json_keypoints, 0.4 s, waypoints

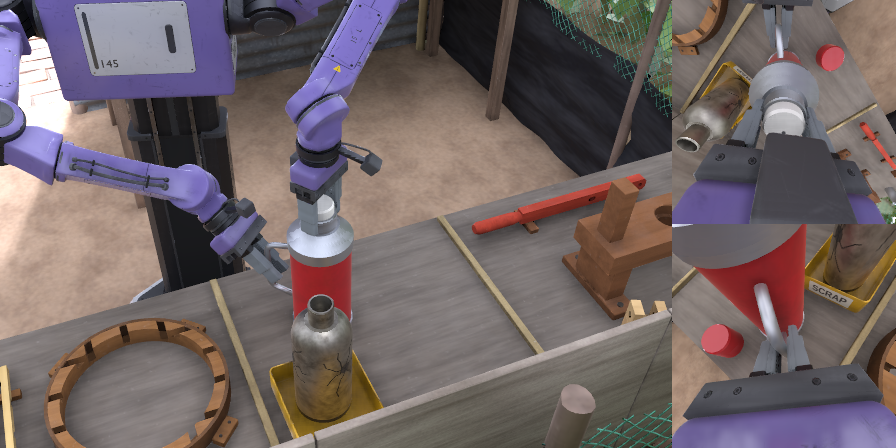R 450 240 109, 34 66 -67, 89 -46 0, 15. L 477 322 264, 1 0 -100, -81 59 0, 57. Camera 1413 300 1110, -73 4 -68, 6 100 -1
{"right": {"points": [409.1, 160.6, 189.1, 434.8, 247.5, 108.6, 465.4, 231.6, 108.6]}, "left": {"points": [475.8, 321.4, 383.7, 445.5, 344.2, 263.5, 507.6, 299.3, 263.8]}}

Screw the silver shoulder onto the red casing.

{"right": {"points": [406.3, 161.5, 189.2, 440.1, 244.5, 108.8, 457.6, 235.0, 108.8]}, "left": {"points": [475.4, 321.5, 383.2, 432.8, 351.2, 262.8, 519.9, 291.4, 263.6]}}
